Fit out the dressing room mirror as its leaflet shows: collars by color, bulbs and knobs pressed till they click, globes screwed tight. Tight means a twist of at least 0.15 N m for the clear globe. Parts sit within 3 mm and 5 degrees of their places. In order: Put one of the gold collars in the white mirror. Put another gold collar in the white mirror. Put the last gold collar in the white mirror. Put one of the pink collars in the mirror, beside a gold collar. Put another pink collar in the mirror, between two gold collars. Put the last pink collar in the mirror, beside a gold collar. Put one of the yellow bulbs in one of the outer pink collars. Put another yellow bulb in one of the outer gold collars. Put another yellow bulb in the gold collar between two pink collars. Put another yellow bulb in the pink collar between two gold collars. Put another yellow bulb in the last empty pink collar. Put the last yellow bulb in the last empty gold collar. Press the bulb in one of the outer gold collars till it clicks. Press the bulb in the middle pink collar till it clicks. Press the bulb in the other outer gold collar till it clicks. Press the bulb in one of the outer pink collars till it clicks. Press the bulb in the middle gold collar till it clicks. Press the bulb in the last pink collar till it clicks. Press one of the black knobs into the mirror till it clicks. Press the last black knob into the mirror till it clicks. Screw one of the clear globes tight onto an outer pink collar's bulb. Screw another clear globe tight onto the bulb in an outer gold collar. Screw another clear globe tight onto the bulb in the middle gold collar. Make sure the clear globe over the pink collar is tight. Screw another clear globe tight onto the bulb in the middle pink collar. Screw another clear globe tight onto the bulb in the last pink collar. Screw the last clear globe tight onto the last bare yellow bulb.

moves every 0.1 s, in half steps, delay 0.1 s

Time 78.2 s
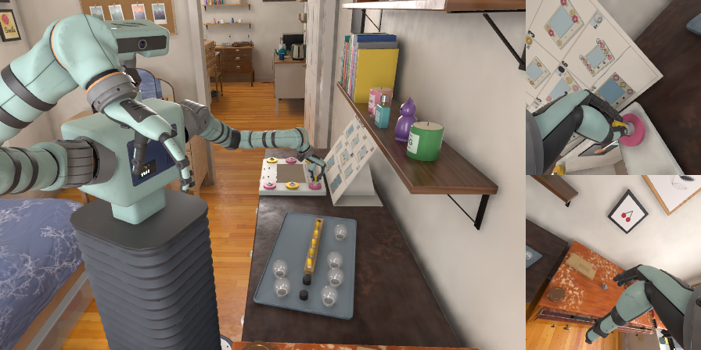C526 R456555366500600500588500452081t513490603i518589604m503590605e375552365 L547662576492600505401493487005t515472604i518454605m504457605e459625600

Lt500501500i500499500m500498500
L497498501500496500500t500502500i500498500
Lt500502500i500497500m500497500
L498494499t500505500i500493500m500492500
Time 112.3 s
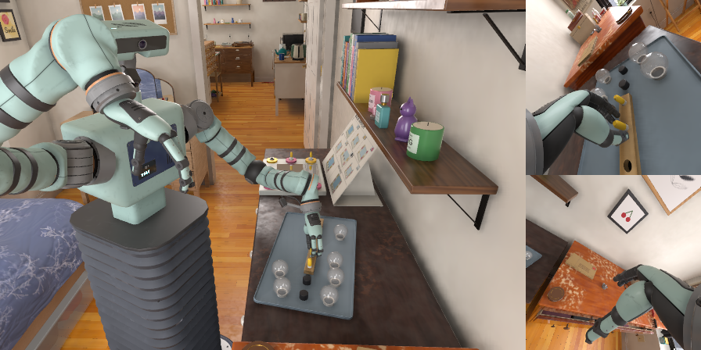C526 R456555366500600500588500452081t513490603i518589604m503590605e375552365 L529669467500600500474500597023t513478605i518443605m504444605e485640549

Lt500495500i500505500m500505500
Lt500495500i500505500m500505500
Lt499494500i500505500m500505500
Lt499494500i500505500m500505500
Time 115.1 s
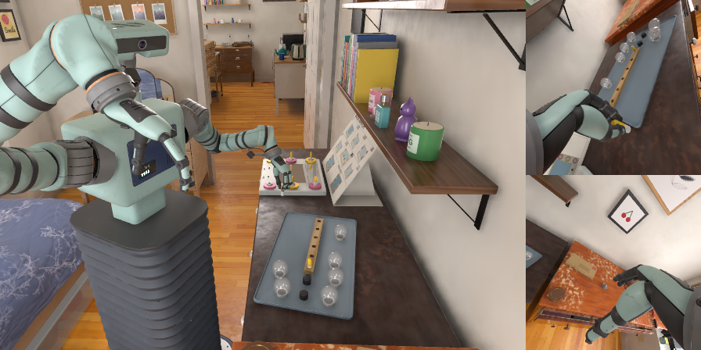C526 R456555366500600500588500452081t513490603i518589604m503590605e375552365 L509652542500600499427501568005t513469605i518451606m503452606e441630602

L464500631503474499500e393476508
L467500623502478501500e406478502
L471500609502482501500e426480498
L476502582502486501500e448486496
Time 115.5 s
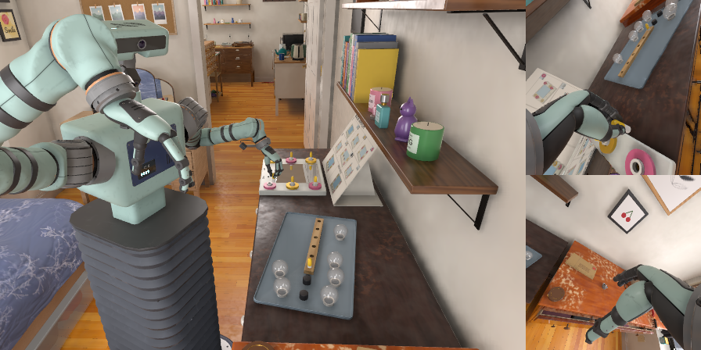C526 R456555366500600500588500452081t513490603i518589604m503590605e375552365 L501652569500600499416501554005t513469605i518451606m503452606e417625604

L484504554502490501500
L492502528t499495499
hold
hold
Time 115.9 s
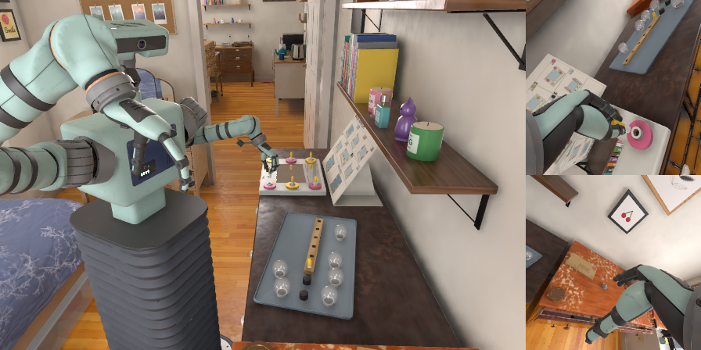C526 R456555366500600500588500452081t513490603i518589604m503590605e375552365 L499652579500600499413501549005t512469605i518452606m503452606e409623604

hold
L498512499500500496500
L496526500500500493500
L494528498
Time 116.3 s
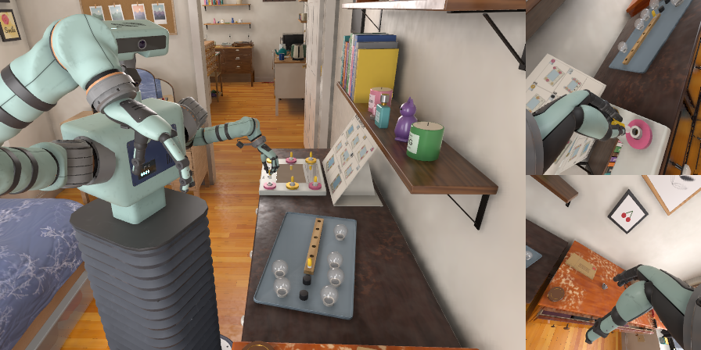C526 R456555366500600500588500452081t513490603i518589604m503590605e375552365 L499655579502600499413502549005t512470605i518452606m503452606e409624602

L496524500498500499500
L500520500
L500518500
hold
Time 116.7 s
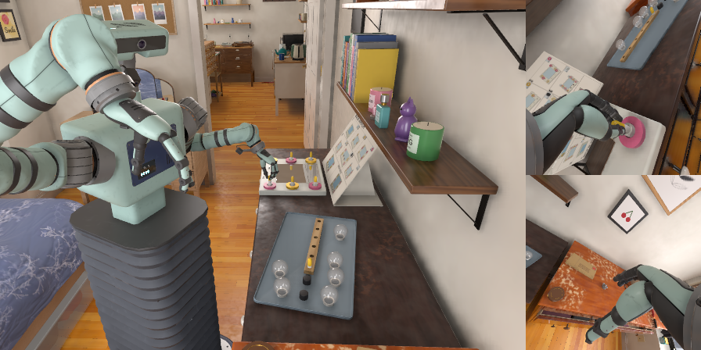C526 R456555366500600500588500452081t513490603i518589604m503590605e375552365 L498660579503600499413504549005t512470605i518452606m503452606e406628598

hold
L499498502
hold
Lt500496498i499502499m500502499
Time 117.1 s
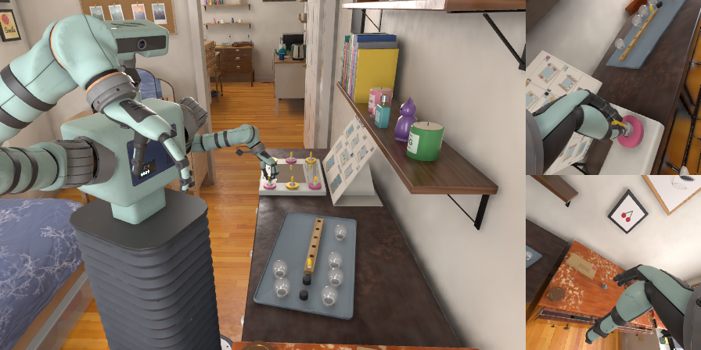C526 R456555366500600500588500452081t513490603i518589604m503590605e375552365 L498661579503600499413504549005t512470605i518452606m503452606e406629598

Lt500499500i500501500m500501500
L500498500500498500500t500501500i500499500m500499500e500508493
L500498500500496500500t500501500i500499500m500498500
L499498502500496500500t500502500i500498500m500498500
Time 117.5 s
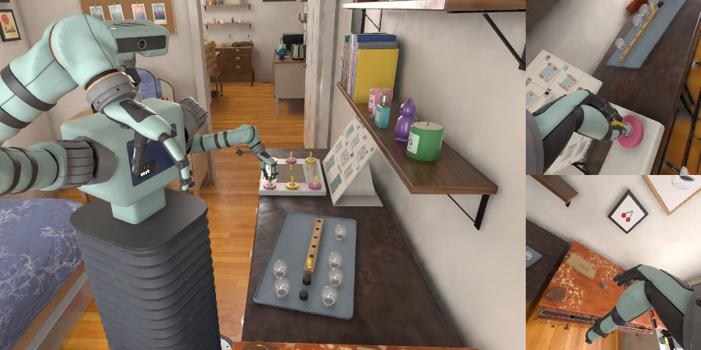C526 R456555366500600500588500452081t513490603i518589604m503590605e375552365 L498661579503600499413503548007t512471605i518451606m503451606e406630597

Lt500502500i500497500m500497500
L500496500500498500500t500506500i500494500m500495500
L498494499t500510500i500490500m500490500
L498488499t501514500i500486500m500486500
